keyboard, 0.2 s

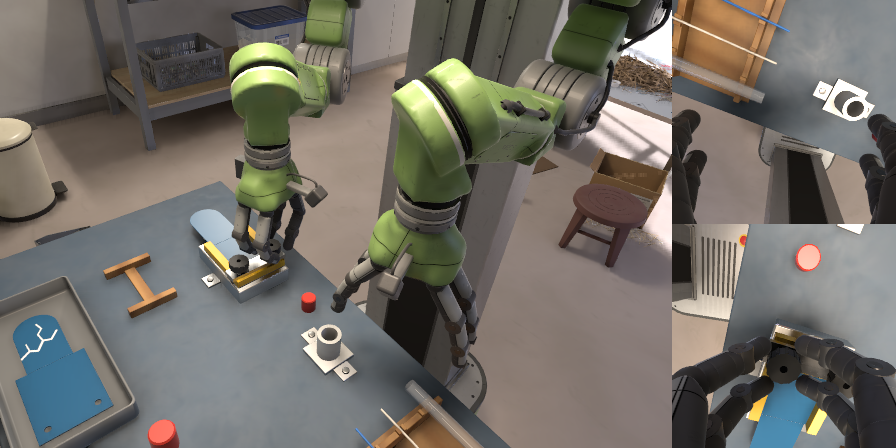R -71 491 559, 0 100 0, -52 0 -86, 18, tips 19 -17 147, 18 17 147, -18 17 147, -18 -17 147. L 100 434 375, 0 100 0, -88 0 48, 126, tips 18 74 147, 18 -74 147, -18 -74 147, -18 74 147. Base. Camera 1377, 3 62 78, 100 -5 0

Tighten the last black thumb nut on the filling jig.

R> w1 q26 x2 thumb 0 1 0 middle 0 -3 0 ring 0 1 0
